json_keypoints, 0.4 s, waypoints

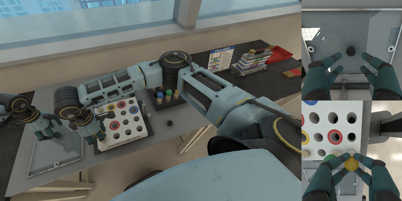R 377 74 132, 0 0 -100, -99 13 0, 6, tips 19 -11 130, 19 11 130, -19 12 130, -19 -13 130. L 524 271 68, 0 0 -100, 99 -15 0, 43, tips 19 29 131, 19 -30 131, -19 -30 131, -19 30 131. Base. Camera 120 -32 610, 53 -27 -81, -45 -89 0
{"right": {"points": [377.3, 74.8, 252.4, 390.1, 72.8, 132.4, 364.2, 76.1, 132.4], "thumb": [19.3, -10.8, 130.2], "index": [18.6, 11.5, 130.4], "middle": [-18.6, 11.9, 130.4], "ring": [-18.6, -12.5, 130.2]}, "left": {"points": [523.6, 271.3, 187.6, 554.8, 266.3, 67.6, 492.5, 275.5, 67.6], "thumb": [18.6, 29.4, 131.3], "index": [18.6, -29.7, 130.8], "middle": [-18.6, -29.7, 130.8], "ring": [-18.6, 29.6, 131.3]}, "base": [0.0, 0.0, 0.000]}

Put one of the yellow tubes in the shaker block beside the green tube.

{"right": {"points": [376.5, 74.2, 239.9, 386.6, 72.7, 119.9, 366.8, 75.2, 119.9], "thumb": [18.3, -3.5, 127.3], "index": [18.6, -0.8, 125.4], "middle": [-18.6, -0.3, 125.3], "ring": [-18.6, -1.3, 126.2]}, "left": {"points": [523.5, 271.3, 187.6, 554.9, 266.4, 67.6, 492.1, 275.6, 67.6], "thumb": [18.6, 29.7, 131.3], "index": [18.6, -30.1, 130.7], "middle": [-18.6, -30.1, 130.7], "ring": [-18.6, 29.3, 131.6]}, "base": [0.0, -0.1, 0.000]}
